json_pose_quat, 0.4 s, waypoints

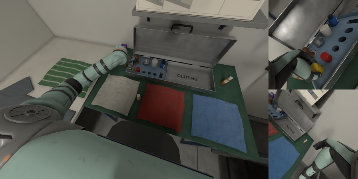R 298 -459 323, 0 0 -100, 100 0 0, 81, tips 13 -10 103, 18 89 104, 3 90 105. L 547 184 49, 0 1 -100, -99 15 0, 26, tips 13 -19 105, 18 -57 105, 3 -58 105. Base. Head 17 54. Camera 128 20 542, 44 17 -88, 29 -96 -4
{"right": {"position": [0.298, -0.459, 0.323], "rotation": [0.002, -0.707, -0.707, 0.000], "gripper": 0.081, "thumb": [0.013, -0.010, 0.103], "index": [0.018, 0.089, 0.104], "middle": [0.003, 0.090, 0.105]}, "left": {"position": [0.547, 0.184, 0.049], "rotation": [0.004, -0.652, 0.759, 0.003], "gripper": 0.026, "thumb": [0.013, -0.019, 0.105], "index": [0.018, -0.057, 0.105], "middle": [0.003, -0.058, 0.105]}, "base": [0.000, 0.000, 0.000], "head": [0.299, 0.950]}

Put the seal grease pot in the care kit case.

{"right": {"position": [0.297, -0.459, 0.323], "rotation": [0.001, -0.707, -0.707, 0.000]}, "left": {"position": [0.547, 0.184, 0.042], "gripper": 0.011, "thumb": [0.013, -0.027, 0.103], "index": [0.017, -0.053, 0.104], "middle": [0.003, -0.054, 0.104]}, "head": [0.297, 0.950]}
